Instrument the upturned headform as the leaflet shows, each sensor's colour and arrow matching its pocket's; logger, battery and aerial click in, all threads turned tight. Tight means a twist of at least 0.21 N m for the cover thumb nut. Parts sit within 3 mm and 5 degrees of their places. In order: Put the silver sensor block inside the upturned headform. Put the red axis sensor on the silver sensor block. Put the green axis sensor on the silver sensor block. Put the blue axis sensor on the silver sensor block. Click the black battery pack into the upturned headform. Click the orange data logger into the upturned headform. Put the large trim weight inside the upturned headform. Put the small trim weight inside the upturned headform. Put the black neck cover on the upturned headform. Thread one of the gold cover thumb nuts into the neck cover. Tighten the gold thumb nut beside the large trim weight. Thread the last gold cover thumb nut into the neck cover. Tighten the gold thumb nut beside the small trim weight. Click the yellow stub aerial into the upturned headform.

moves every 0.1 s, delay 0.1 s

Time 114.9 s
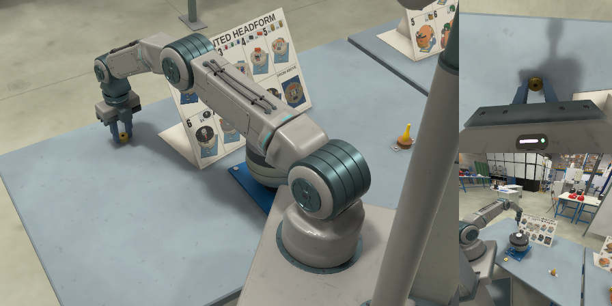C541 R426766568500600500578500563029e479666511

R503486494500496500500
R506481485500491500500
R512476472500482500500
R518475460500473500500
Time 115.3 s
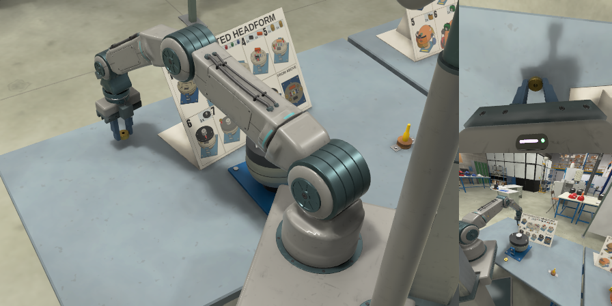C541 R427761565500600500573500568029e480657510

R524475453499466499500
R528475450499462499500e525446487
R531474451499460499500e530449487
R535474454499459499500
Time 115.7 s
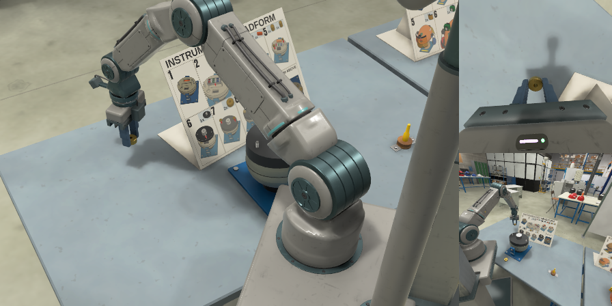C541 R436750546500600501534500594029e488633504

R539474458499457499500
R543475462499456500500
R547475466499456500500
R550474471499456499500
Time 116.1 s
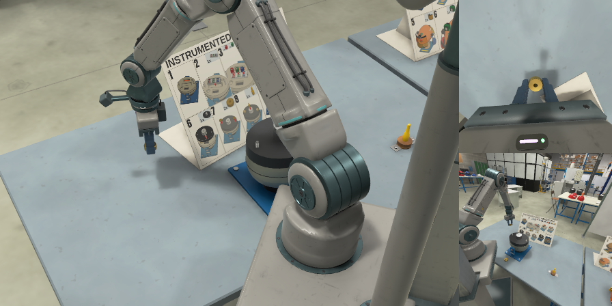C541 R453739527499600501471499596029e503614497

R552474476499455499500
R554475482499456499500
R557475488499457499500
R558474492499458500500
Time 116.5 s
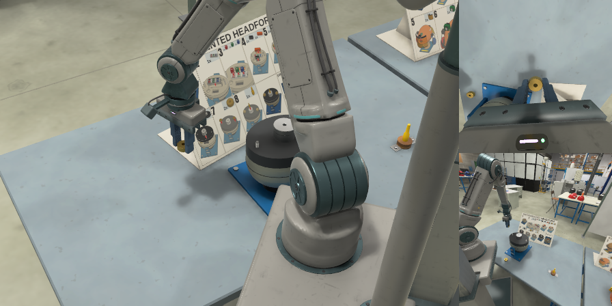C541 R475728516500600500419499558029e523600490

R557474496499460500500
R556475500500463500500
R550478503500467499500
R543481505499472499500
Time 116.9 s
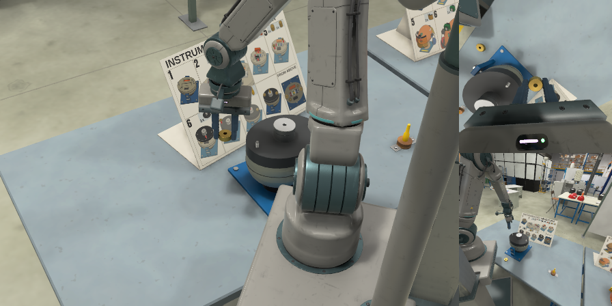C541 R499717514499600501400499502029e543591476

R531486505499480500500
R520491503500487500500e508497487
R510495502500493500500e505499494
R505498501
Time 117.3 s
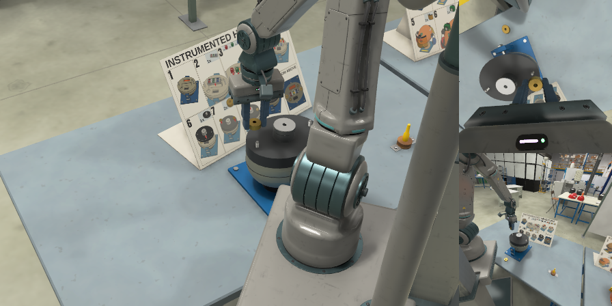C541 R513711516500600500404500471029e548588466

hold
hold
hold
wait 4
R500505500
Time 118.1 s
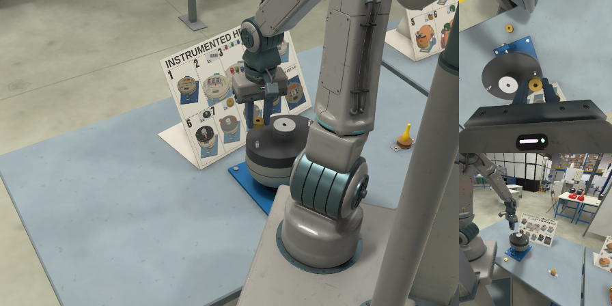C541 R515710516500600500405500469029e549588466

R500511501
R500518501
R500523501
R500521500
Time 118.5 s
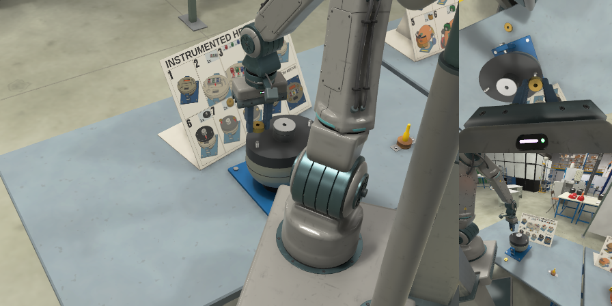C541 R515715516500600500405500469029e550590471

R500515500
R500511499
R500509499
R500506500
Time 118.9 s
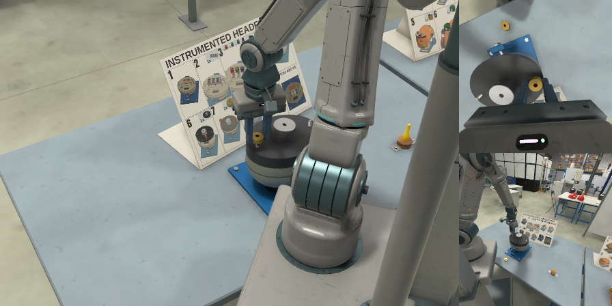C541 R515722516499600500405499469029e551593479

R500504500
hold
hold
R499501500500524500500
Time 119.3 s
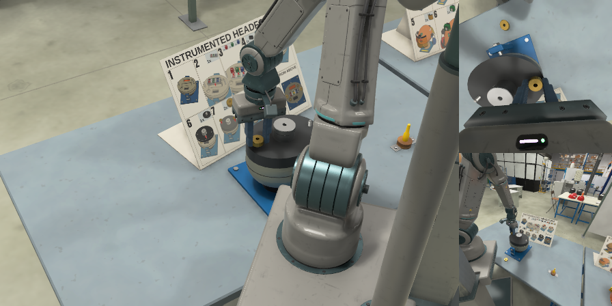C541 R515724516500600500405500469029e551593480

R499501500500549500500
R499501500500559500500
R499501500501560500500
R499500500501560500500
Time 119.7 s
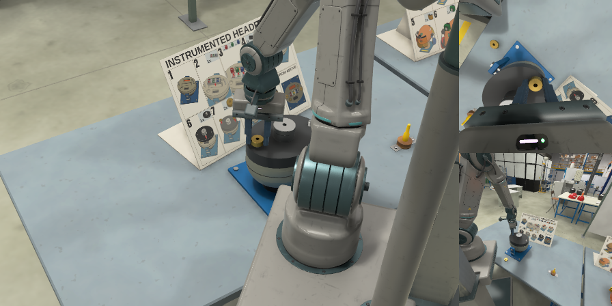C541 R515724516500600500403500525029e546592478

R499500500500560500500
R499500500500560500500
R499500501500560500500
R499500501500559500500
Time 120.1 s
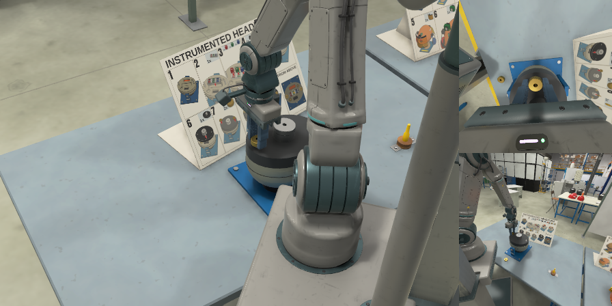C541 R515724516500600500458500591029e540591476

R500500500501559500500
R500500500501559500500
R500500500501560500500
R499500500501560500500
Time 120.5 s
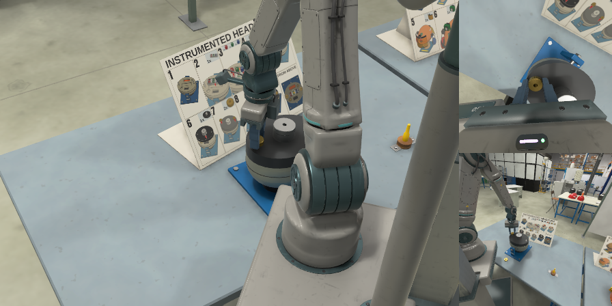C541 R515724517500600500544500590029e535591474

R499500500500559500500
R499500500500559500500
R499500500501559500500
R499500500501559500500e494500498
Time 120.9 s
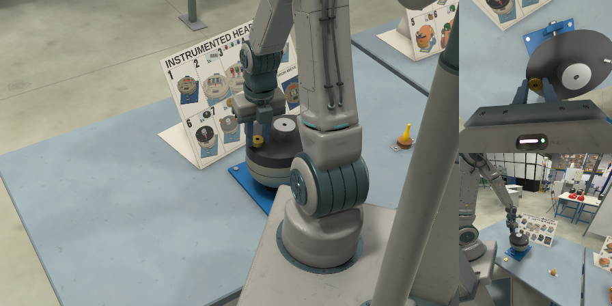C541 R515724517500600500597500523029e531591473

R499500500500559501500
R499500500500559501500
R499500500500560500500
R499500500501560500500
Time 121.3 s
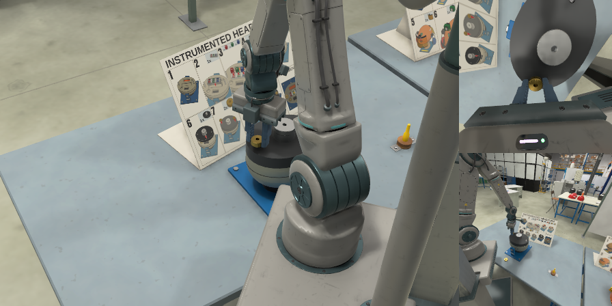C541 R515724517500600500580500439029e528591472

R499500500501559500500
R499500500500559501500
R499500500501559501500
R499500500501559500500
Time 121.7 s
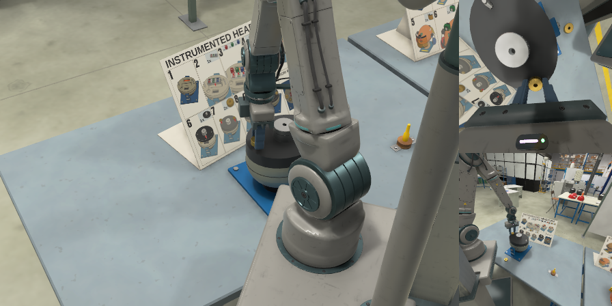C541 R515724517500600500503500400029e523591470

R498500500500559500500
R498500500500560500500
R498500500500558500500
R498500500500548500500e491502496
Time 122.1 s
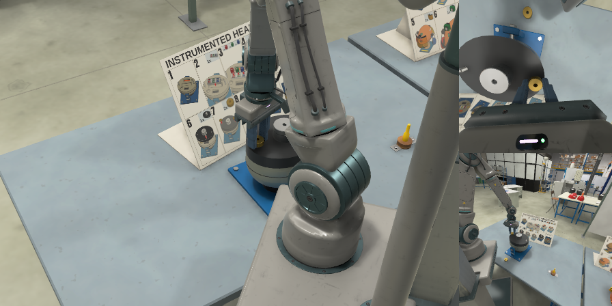C541 R515724516500600500424500434029e517592468

R498500500500536500500
R498500500500520500500e492502497
hold
hold
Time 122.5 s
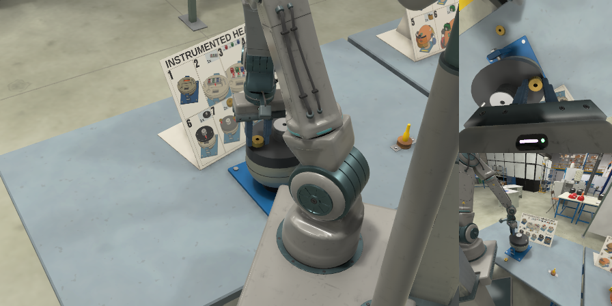C541 R515724516500600500401500484029e513593467

hold
R499500500500499500510
hold
R499500500
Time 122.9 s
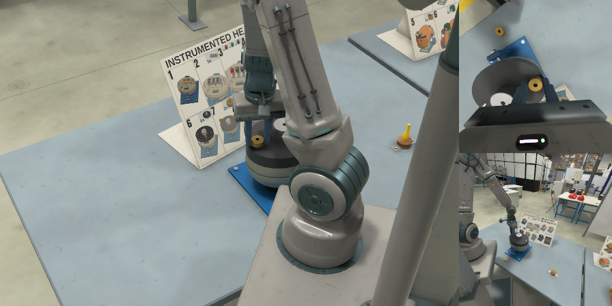C541 R515724516500600500401500484039e513593467

hold
R500500500500487500500
R501500500500465500500
R502499501500449500500
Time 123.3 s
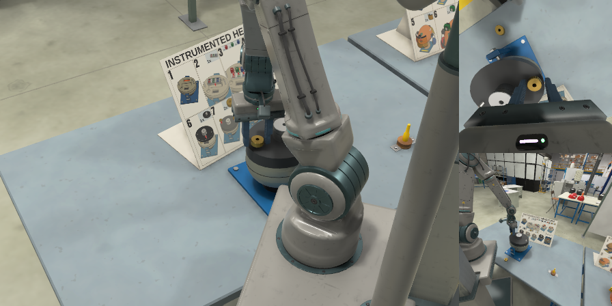C541 R515724516500600500403500477039e513593467

R501499501500443500500
R500500500500443500500
R500500500500443500500
R500500500500443500500
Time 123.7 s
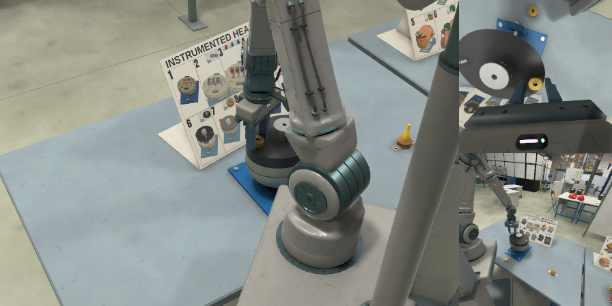C541 R515724517500600500458500409039e520592469

R500500500500443500500
R500500500500443500500
R500500500499443500500
R500500500499443500500
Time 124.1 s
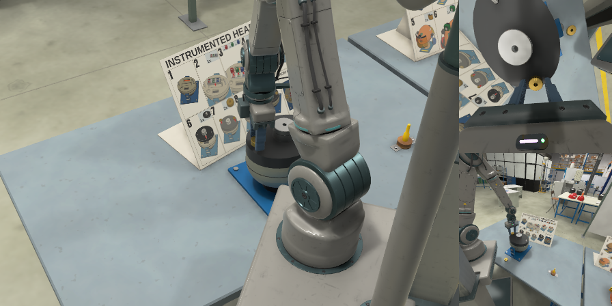C541 R515724517500600501532501405039e524591470

R500500500500443500500
R500500500500443500500
R500500499500443500500
R500500500500443500500
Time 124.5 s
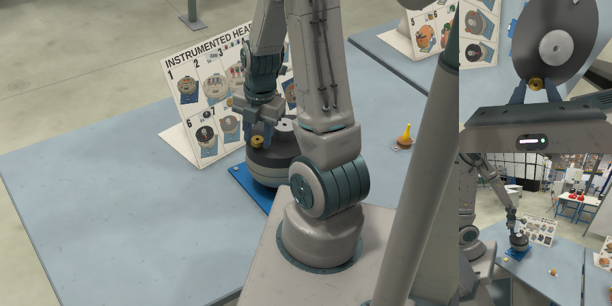C541 R515724517500600500592500461039e528591471

R500500500500443500500e512500505
R500500500500443500500
R501500500500443500500
R500500500500443499500
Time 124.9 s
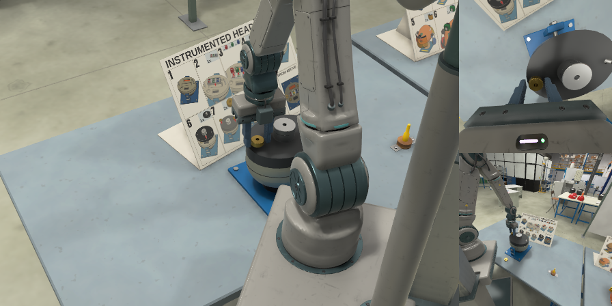C541 R515724517500600500590500544039e532591473

R500500500500443499500
R500500500500443500500
R500500500499443500500
R500500500500443500500
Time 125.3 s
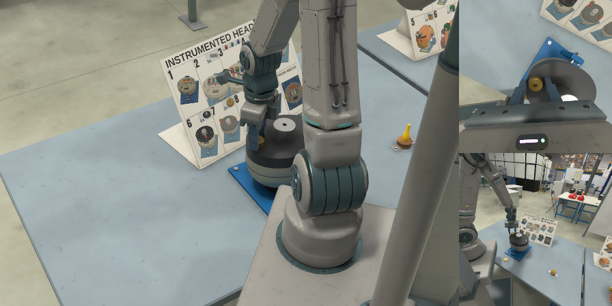C541 R515724517500600500526500597039e536591474

R500500500500443500500
R500500500500443500500
R500500500500443500500e514502506
R500500500500443500500
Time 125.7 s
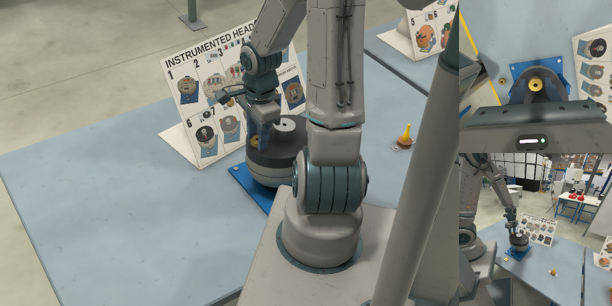C541 R515724517500600500444500583039e540591476

R501500500500443500500
R500500500500443500500
R500500500500443500500
R500500500500449500500
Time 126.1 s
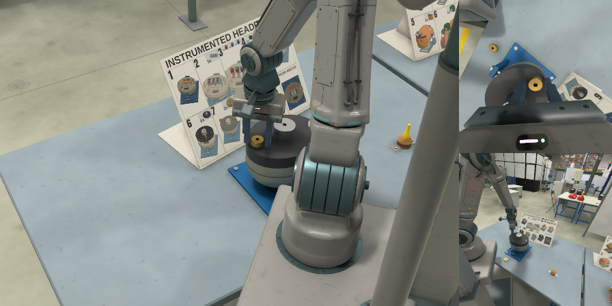C541 R515724517500600500400500501039e548592479

R500500500500459499500
R500500500500473499500
R499500500500488500500
hold
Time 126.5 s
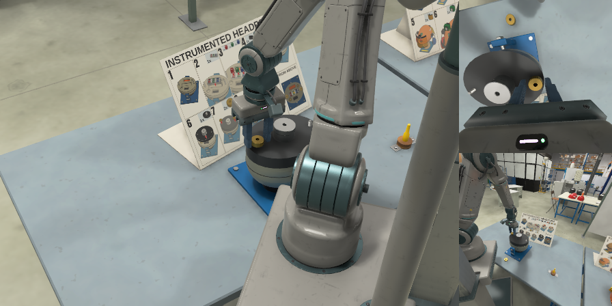C541 R515724517500600501412501452039e550593480

hold
R500500500500500500461
hold
hold
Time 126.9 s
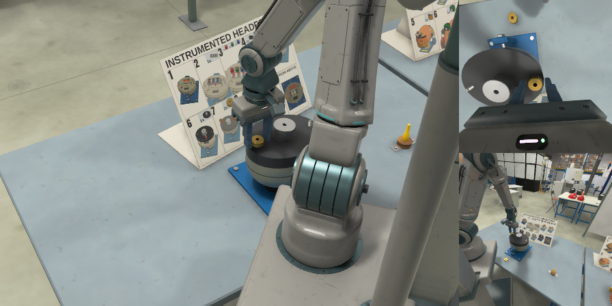C541 R515724517500600501413500450030e551593480

hold
R500500500500504500500
R500500500500525500500
R500500500500546500500
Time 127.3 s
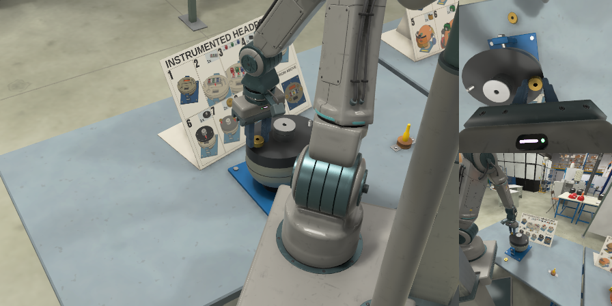C541 R515724517500600501412500452029e550593480

R500500500500556500500
R500500500500558500500
R500500500501558500500
R500500500501558500500
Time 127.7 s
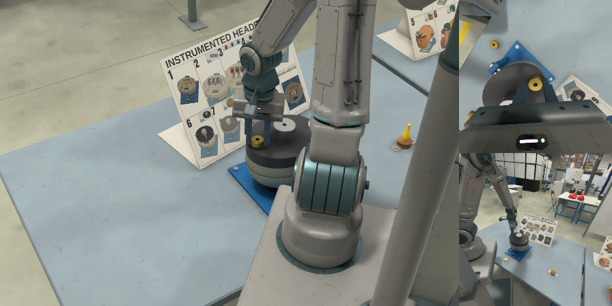C541 R515724517500600500407500536029e543592478

R499500500501558500500
R499500500500558501500
R499500500501558501500
R499500500501558500500
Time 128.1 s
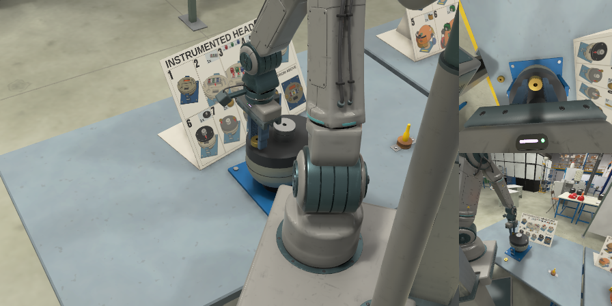C541 R515724517500600500457500591029e539591476

R499500500500558500500
R499500500500558500500
R499500500501558500500
R499500500501558500500
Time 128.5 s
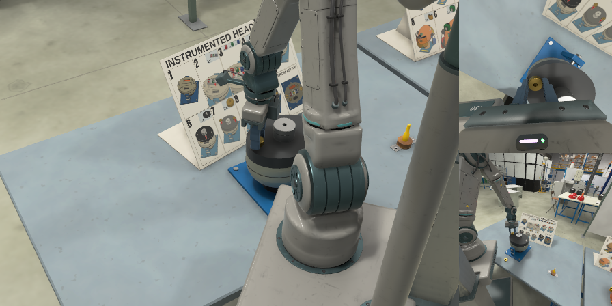C541 R515724516500600500542500591029e535591474

R499500500501558500500e494500497
R499500500501558500500
R499500501501558500500
R499500501500558500500
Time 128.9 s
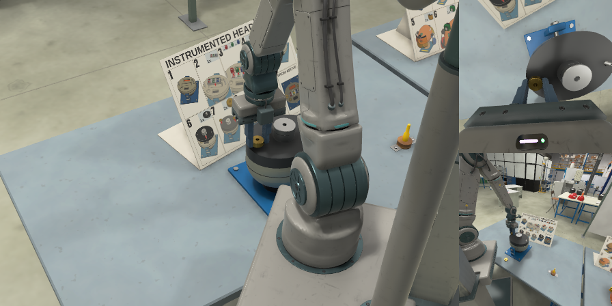C541 R515724516500600500596500527029e531591473

R500500501500558500500
R500500501501558500500
R500500501501558500500
R500500500500558500500
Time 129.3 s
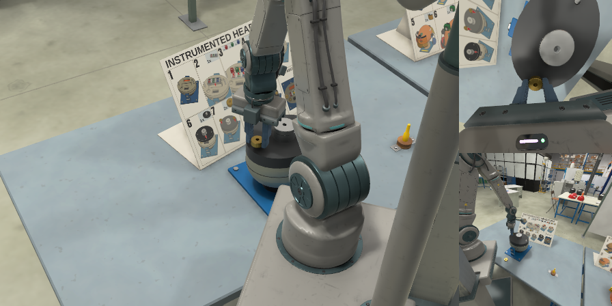C541 R515725516500600500583500444029e527591472

R500500500500558500500
R500500500501558500500
R500500500501558500500
R500500500500558500500
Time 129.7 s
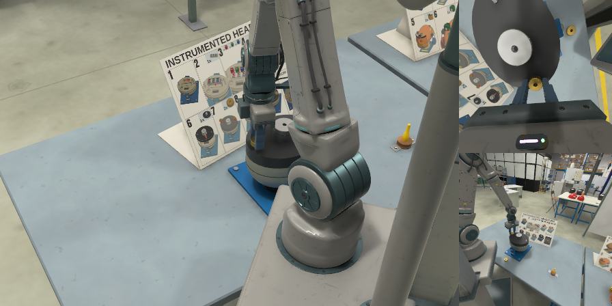C541 R515725517500600500511500401029e522591470

R500500500500558500500
R500500500501558500500e490501496
R500500500501558500500
R500500500500556500500
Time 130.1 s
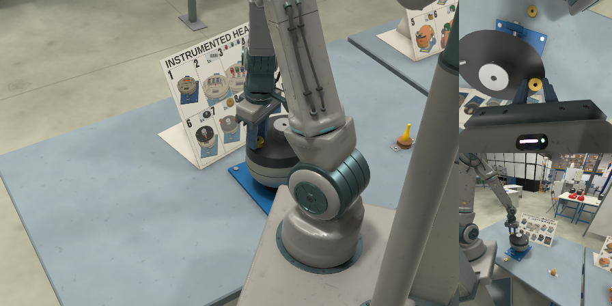C541 R515725517500600500431500427029e517592468

R500500500500547500500
R499499500500536500500e479506492
R499499500500520500500
hold
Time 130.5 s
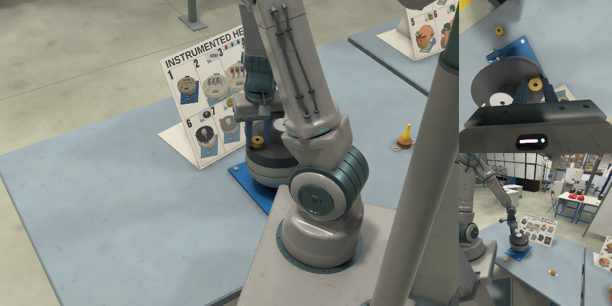C541 R515725517500600500401500489029e510594466

hold
R499499500500499500510
hold
hold
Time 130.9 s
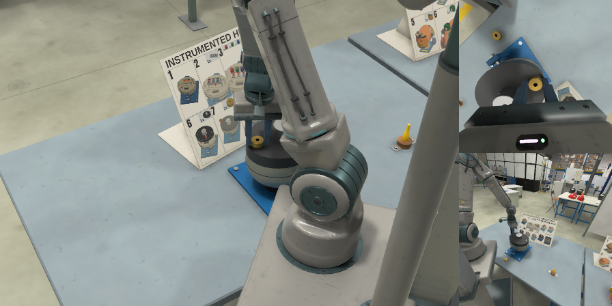C541 R515725517500600500400500495034e508595466

R501500500500500500500
R501500500500496500500
R501501500500477500500
R500501500500456500500
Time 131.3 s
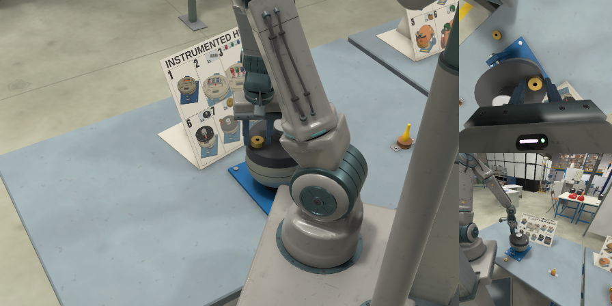C541 R515725517500600500400500493039e509594465

R501500500500446500500
R500499500500444500500
R500499500500443500500
R500500500500443500500
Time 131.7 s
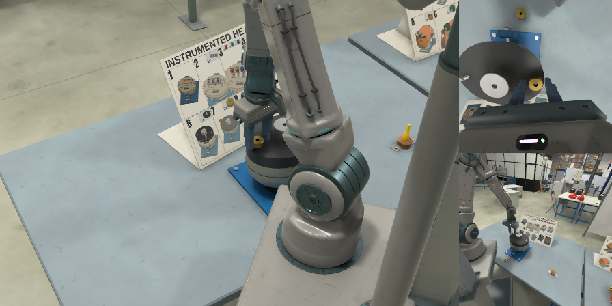C541 R515725517500600500431500428039e515593468

R500500500500444500500
R500500500500444500500
R500500500500444500500
R500500500500444500500
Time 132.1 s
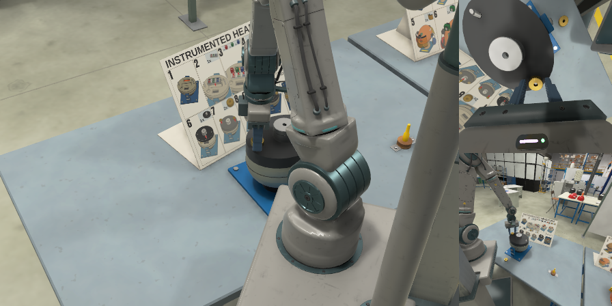C541 R515725517500600500508500400039e520592469

R500500500500444500500
R500500500500444500500
R500500500500444500500
R500500500500444499500
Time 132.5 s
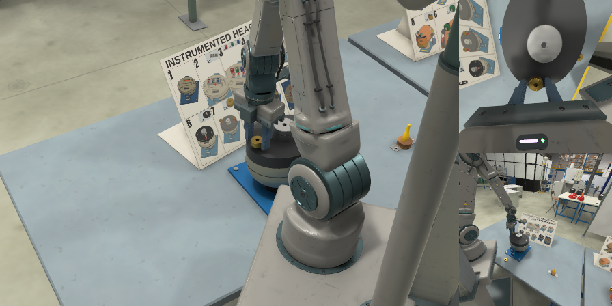C541 R515725517500600500580500439039e525591471

R500500500500444499500
R500500500499444500500
R500499500499444500500
R500500500500444500500
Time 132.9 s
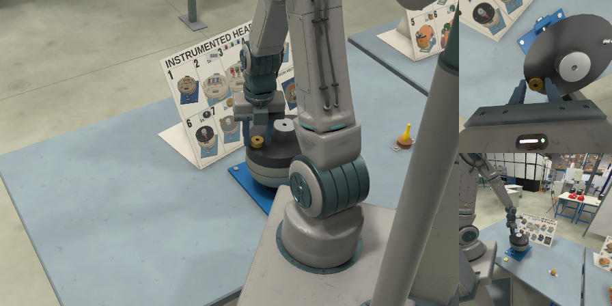C541 R515725517500600500598500519039e529591472

R500500500500444500500
R500500500500444500500
R500500500500444500500e512500505
R500500499500444500500
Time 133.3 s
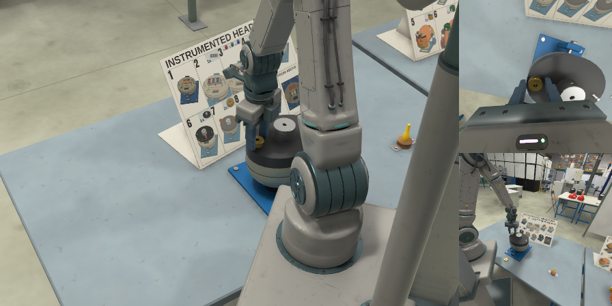C541 R515725517500600500552500586039e533591474

R501500500500444500500
R500500500500444500500
R500500500500444499500
R500500500500444499500
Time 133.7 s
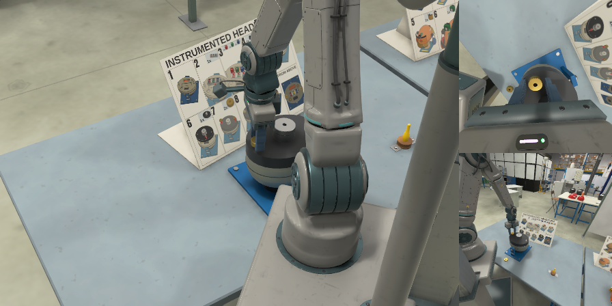C541 R515725517500600500471500596039e538591476

R500500500500444500500
R500500500500444500500
R500500500499444500500
R500500500499446500500
